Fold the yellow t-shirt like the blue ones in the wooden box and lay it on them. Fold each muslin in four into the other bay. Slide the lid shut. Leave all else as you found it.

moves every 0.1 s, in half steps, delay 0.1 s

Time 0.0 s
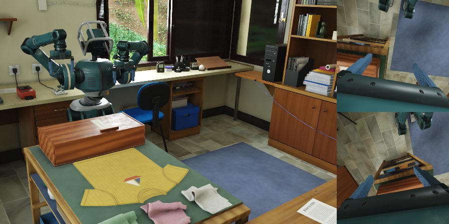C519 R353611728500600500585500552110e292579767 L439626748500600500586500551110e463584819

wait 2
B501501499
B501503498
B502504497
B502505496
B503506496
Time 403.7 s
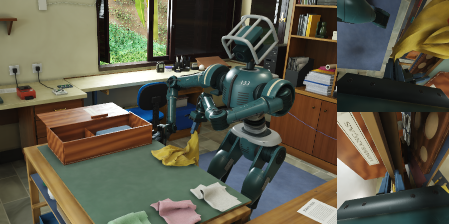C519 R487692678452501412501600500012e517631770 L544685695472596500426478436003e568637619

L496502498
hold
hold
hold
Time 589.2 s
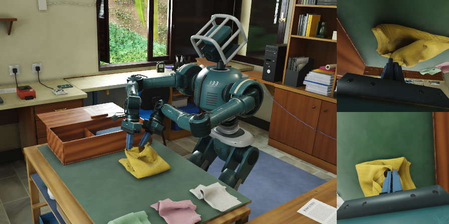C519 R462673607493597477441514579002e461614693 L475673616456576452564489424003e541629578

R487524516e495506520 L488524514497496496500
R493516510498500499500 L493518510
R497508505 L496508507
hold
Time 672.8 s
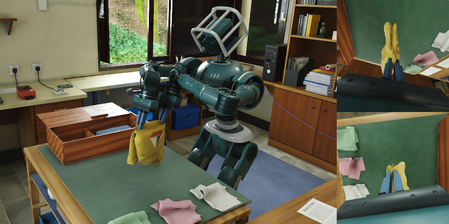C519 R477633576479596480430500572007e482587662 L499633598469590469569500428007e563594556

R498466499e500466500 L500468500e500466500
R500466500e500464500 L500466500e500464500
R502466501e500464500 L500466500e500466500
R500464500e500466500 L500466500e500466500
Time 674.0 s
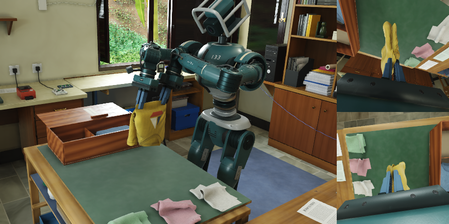C519 R477611576479596479430500572007e482566662 L499611598469590469569500428007e563573556

R500476500e498470499 L500476500e501470498
Re497482501 Le503484499
hold
hold
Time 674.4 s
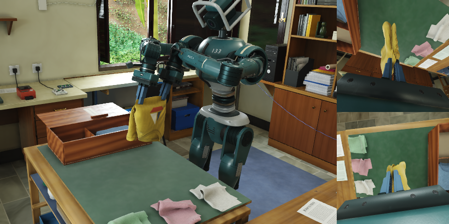C519 R477607576479596480430500572007e482560662 L499607598469590469569500428007e563568556

hold
hold
hold
hold
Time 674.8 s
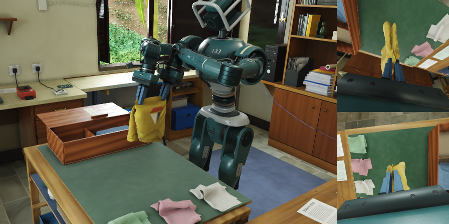C519 R477607576479596479430500572007e482560662 L499607597469590469569500428007e563567556

hold
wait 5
R496498504500506500500 L497498501500504500500
R489498508500510500500 L496498500500508500500
R482498513500516500500 L494498499502514501500
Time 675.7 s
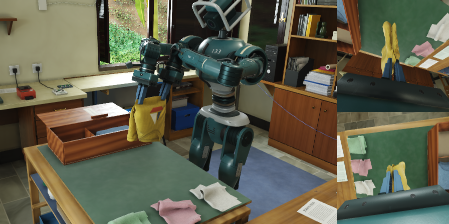C519 R476607577479596480432500574007e481560662 L499607598468590470568500427007e563567556

R478496518500520500500 L491496500502520501500
R473496522500524500500 L488496501500524500500
R470496523500526500500 L487496500500526500500
R470496525500528500500 L485498499500526500500
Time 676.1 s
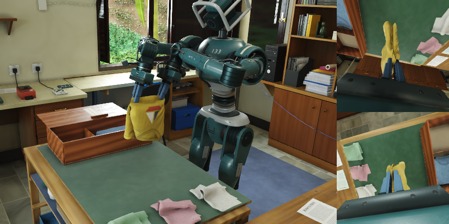C519 R470606581475596484446500584007e479559665 L496606598463590476554500416007e566568555

R470496525500528500500 L483498498500526500500
R472498524500528500500 L483496498500528500500
R474498525500528500500 L483496498500528500500
R473496527498528499500 L481496497500528500500
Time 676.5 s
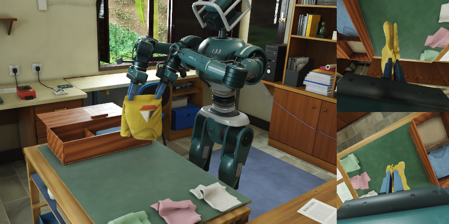C519 R464605587472596490465500594007e477559667 L492605597459590484536500407007e568569554

R473496527498528499500 L480496499500528500500
R471496526498528499500 L479496498497526501500
R472496524496526498500 L479498496496526500500
R473496527496526498500e487490521 L478498495496526500500
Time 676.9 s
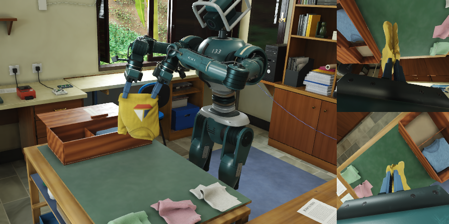C519 R458604592471596493485502599007e474559670 L488605596457590491517498401007e568570553

R473498527496528500500 L477496497496526500500
R474498525494528499500 L475496496496526500500
R474498525494526499500 L473498495496528500500
R476498526494526499500 L472498497496526500500
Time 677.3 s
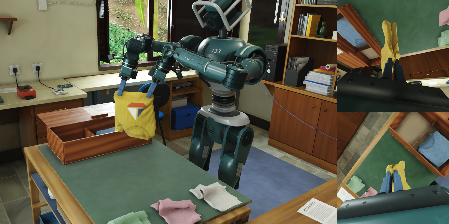C519 R453604597471596495502506600007e472558674 L483604596456590496500495400007e567570554

R477500524495526502500 L474498498495526502500e494494504
R477500524495528502500 L473500495495526502500
R478498525496528500500 L471500495495526502500
R477498524496526500500 L469500495495526502500
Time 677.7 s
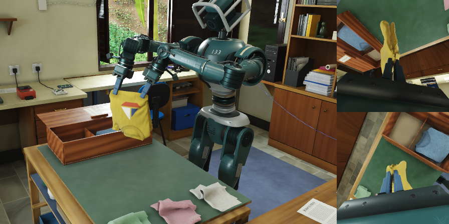C519 R448604603469595498524510596007e469558679 L476604595455589502478491403007e564570555

R477500524495526502500 L469500495495526502500
R479502523495528502500 L469500495495526502500
R479500523495528502500 L467500495495526502500
R481500520495526502500e494494512 L465500494496526503500
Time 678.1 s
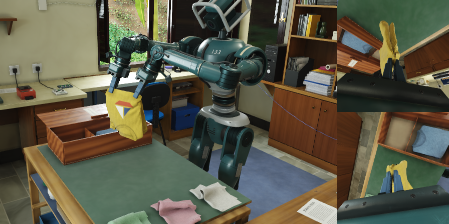C519 R444604608468595500541514590006e467559682 L470604594455589506462487408007e562570557

R479500519496526503500 L465498494496526504500
R482500518496528504500 L465498494496526504500
R483500516496528504500 L465500494496526504500
R481500515494526504500 L464500491496526504500
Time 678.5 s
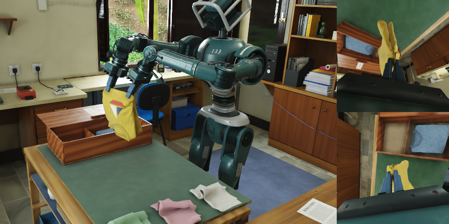C519 R440604612466594503557518580006e466558684 L463604593455588513445484418007e557571559

R482500513496526504500 L464500491496526504500
R486500511496524504500 L466500492496524504500
R487500509496522504500 L468500493496520504500
R489500508496518503500 L476498495496516504500
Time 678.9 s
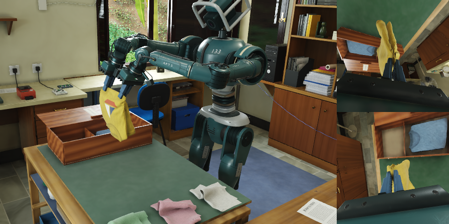C519 R436604614463593507572523566006e465559685 L454604591455587519431479431007e551572564

R493500505499512502500 L482500495496512503500
R497498501499506502500
L498500499
L500498500499500502500
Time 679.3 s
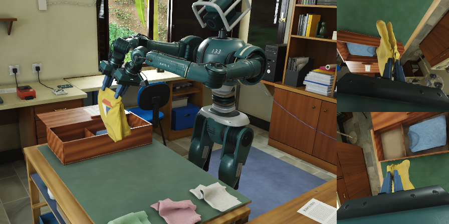C519 R435604615463592508575525562006e466559684 L452604590455587520428477435007e549572566

hold
L500500500
hold
hold
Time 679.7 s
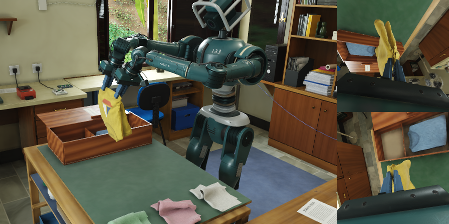C519 R435604615463592508575525562006e466559685 L452604590454587519428477435007e549572566

hold
B500498500
B500493500
B500488500
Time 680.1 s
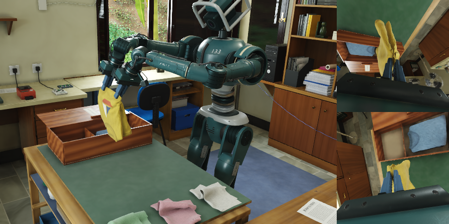C519 R434604615463592508575525562006e465559685 L452604590454587520428477435007e549572566

B500483500
B499478500
B499473500
R499500502 B500470499
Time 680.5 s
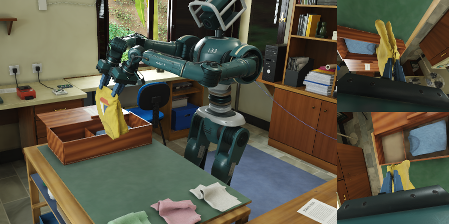C519 R430604622463592508575525562006e462559690 L447604597454587520428477435007e545572571

B500468499
B499466500
B499464500
B499463500
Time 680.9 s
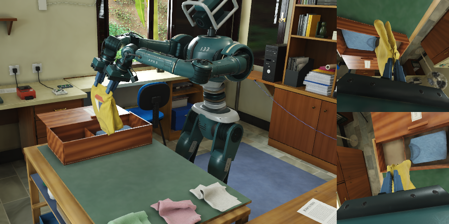C519 R421604636463592508575525562006e452559705 L438604611454587520428477435007e535572586

B500463499
B500464499
B500466500
B499468500
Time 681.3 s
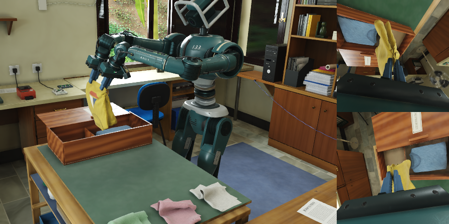C519 R411604649463592508575525562006e443559718 L428604624454587520428477435007e526572599

B499471500
B499475500
B500479500
B500484500
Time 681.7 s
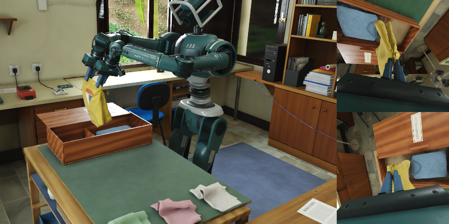C519 R405604658463592508575525562006e436559728 L422604634454587519428477435007e520572609

B500489500
B500494500
hold
hold
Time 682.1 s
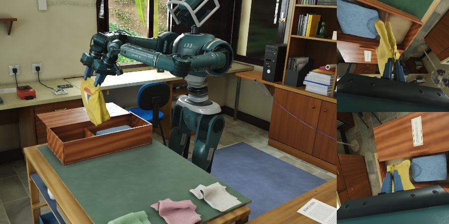C519 R403604661463592508575525562006e435559730 L420604636454587519428477435007e518572611

hold
hold
hold
hold
hold
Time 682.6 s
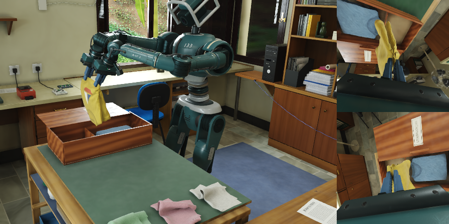C519 R403604661463592508575525562006e435559730 L421604636454587520428477435007e518572611

hold
R498500499 L498500499
R493502496 L493502496
R487504491499500502500 L486504493499500502500
R478508487498500504500 L478508487
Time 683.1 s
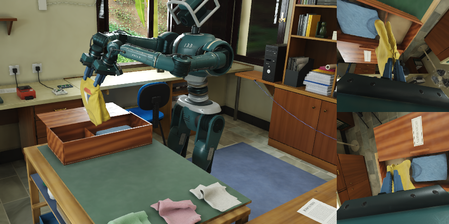C519 R403604660463592508575525562006e435559730 L420604635454587520428477435007e518572611

R471512481498498504500 L473512482496498503500
R468516479498498504500 L470518480
R467520481496498504500 L469520482498498504500
R471522483496500504500 L471522483497498505500
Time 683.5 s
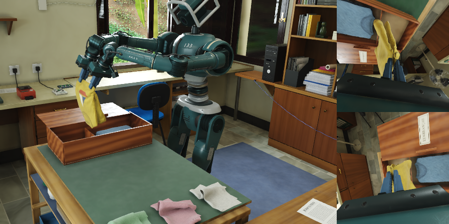C519 R397607657461592507574527562006e437561726 L414607632453586518429474434007e514573615

R472524484497500505500 L474524485
R480526486497498505500 L479526487496500503500
R482528491 L483528489496498504500
R486534493498500504500 L488534494
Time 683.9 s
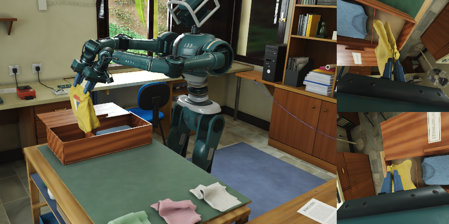C519 R391612653458591504572531562006e438564722 L409612629450585516430472434007e511575619

R490540493496498504500 L489540495498498504500
R491542495496498504500 L489544495497498505500
R490544497497500505500 L491546495496498504500
R493542496498500504500 L495540497
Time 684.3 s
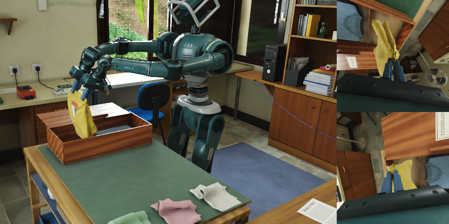C519 R389622652455589502570534562006e438570722 L406622627447584513433468433007e510581620

R496536498 L496534498499498502500
R503526504497500501500 L503526504
R512520508e489500517 L512520511499500502500e513506484
R523514516 L523514516
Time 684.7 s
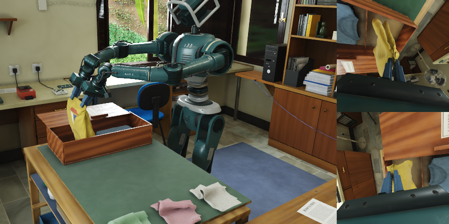C519 R389629652454589501570536562006e437573723 L406629628446583512434467433007e511584619

R533510523 L534512522
R538512526 L538510526
R540510527 L539510529
R538510526 L537510525
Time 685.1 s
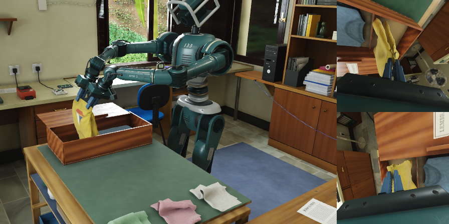C519 R396631657453589500569536562006e433573731 L413631633445583511434466433007e518586613

R535508524 L533508523
R531508522 L533506523
R531506522 L533506523
R533506523 L533506523
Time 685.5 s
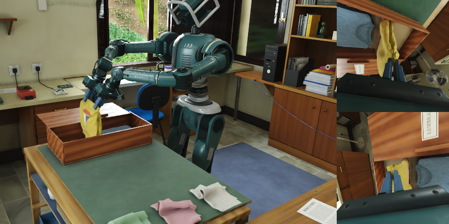C519 R403633662453588500569536562006e431573737 L420633638446583511434466433007e523587609

R533506523 L533506523
R533510523e494496517 L533508523e518498487
R531510522 L531510522
R532512521 L529510522
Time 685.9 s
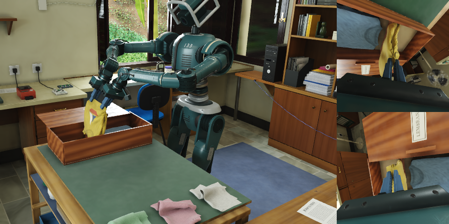C519 R410634667453588500569536562006e429572741 L428634643446583511434466433007e527587606

R532514521 L531514522
R529516522 L531516522
R529516522 L529518522
R528518521501500498500 L526518520
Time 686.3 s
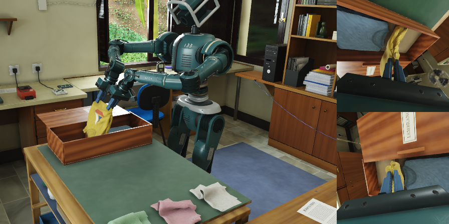C519 R417637672453588500569536562006e429574744 L434637648446583512434466433007e530590604

R523518516 L523516516
R519514512 L518512513
R513510509 L515510510
R506504505
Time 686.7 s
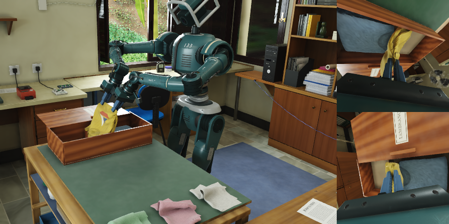C519 R421640675454589501569536562006e428575746 L438640651446583512434466433007e532591604

hold
R500500500
hold
hold
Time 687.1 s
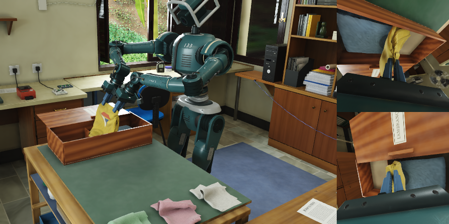C519 R422641676454589501570536562006e428576746 L439641651446583512434466433007e533592604

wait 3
R505502503 L504504504
R510506507 L510508507
R514512512 L515512510
R520516514 L519514512501502498500
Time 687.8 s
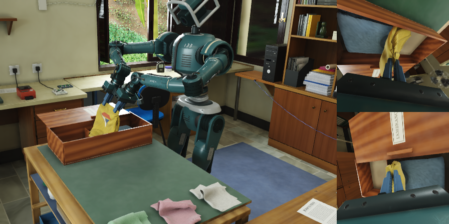C519 R423642677454589501570536562006e428577747 L441642652446583512434466433007e533593604

R524520514 L523520516
R526522515501500498500 L525522517
R525522517502502496500 L527522518501502498500
R525522517e500508504 L525522517
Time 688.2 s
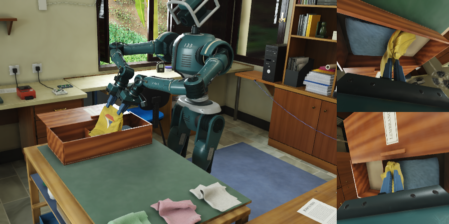C519 R428646680454589501570535563006e428579747 L445646655447584513433467433007e535595603

R525524517501500498500e500508504 L525524517502502496500
R525526517502500496500e500510504 L523524516
R523526516502502496500e500514504 L523526516502502496500
R521526515502502496500e501514503 L522526518502502496500
